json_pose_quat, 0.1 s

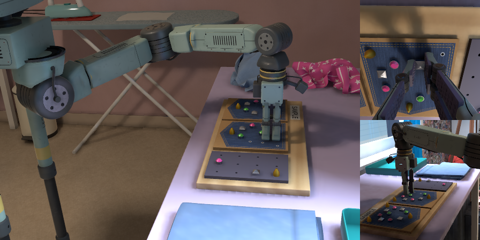R 786 97 47, 0 0 -100, -3 -100 0, 15. Camera 760 -971 556, -18 90 -40, 98 17 -6
{"arm": {"position": [0.786, 0.097, 0.047], "rotation": [0.002, -1.000, 0.015, 0.000], "gripper": 0.015}}

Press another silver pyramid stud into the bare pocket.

{"arm": {"position": [0.786, 0.097, 0.033], "rotation": [0.001, -1.000, 0.017, 0.001], "gripper": 0.000}}
